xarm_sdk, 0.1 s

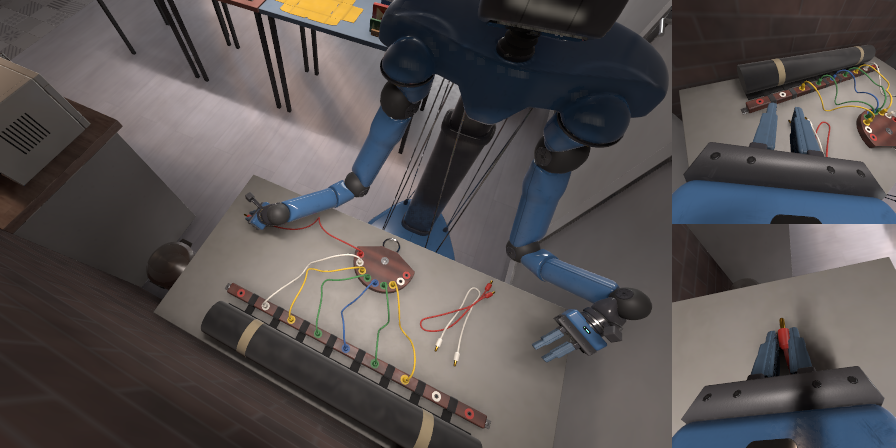R 441 -615 18, -1 -70 -71, -100 1 0, 18. L 514 369 241, 74 -51 -43, -57 -82 -1, 22. Base. Camera 774 -72 1080, -38 -20 -90, -44 90 -1
right.set_servo_cartesian([440.8, -615.2, 18.5, 179.8, -44.6, -90.5])
right.set_gripper_position(161)
left.set_servo_cartesian([514.3, 368.5, 241.2, -179.2, -64.8, -35.6])
left.set_gripper_position(203)
base.move(0.0, 0.0, 0.0)

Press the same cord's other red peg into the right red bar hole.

right.set_servo_cartesian([440.8, -615.3, 18.4, 179.8, -44.5, -90.6])
right.set_gripper_position(4)
base.move(0.0, 0.1, 0.0)
